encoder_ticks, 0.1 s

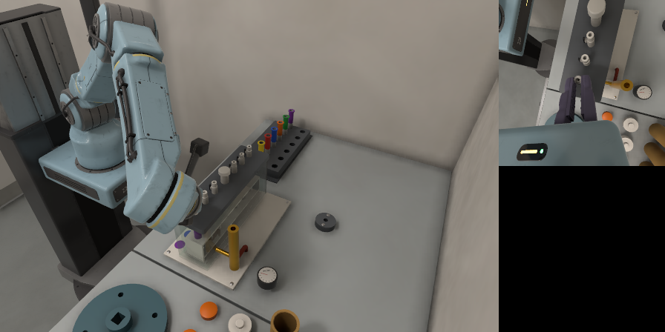R joints 14 46 -28 77 -9 131 -26, 537 -167 1006, -26 66 -71, 93 37 0, 9. Torso joints 491. Camera 857 -538 1464, -38 69 -62, 88 48 0
2203,2569,1733,2927,1951,3540,1749,9,491

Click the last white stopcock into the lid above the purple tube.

2202,2578,1730,2929,1956,3532,1752,0,491
